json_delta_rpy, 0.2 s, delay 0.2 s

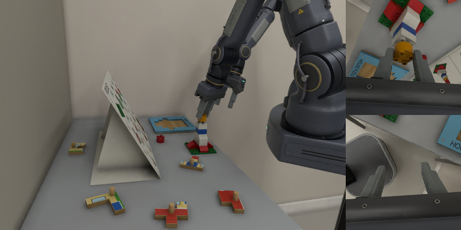R 366 -94 144, 13 32 -94, 93 -37 0, 56. L 396 86 136, 29 -11 -95, 36 93 0, 31. Base. Camera 145 879 367, 41 -87 -28, -90 -43 4

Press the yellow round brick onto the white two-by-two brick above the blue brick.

{"left": {"position": {"x": 0.3, "y": 0.0, "z": -3.3}, "rotation": {"roll": 0.1, "pitch": 0.5, "yaw": 0.0}, "grip": 0.00}}
